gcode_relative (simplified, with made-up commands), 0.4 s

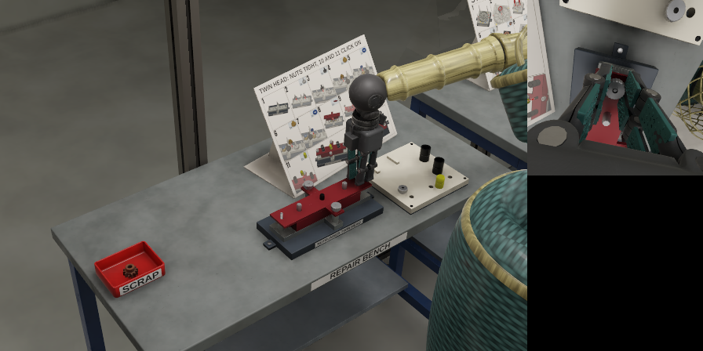R 609 -215 94, 0 -1 -100, -99 17 0, 20. Base. Camera -318 967 1211, 59 -54 -60, -68 -73 0

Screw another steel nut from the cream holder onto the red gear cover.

G91 G1 X0.1 Y0.2 Z0.7 A0.1 B-0.4 C-43.7 S0.0
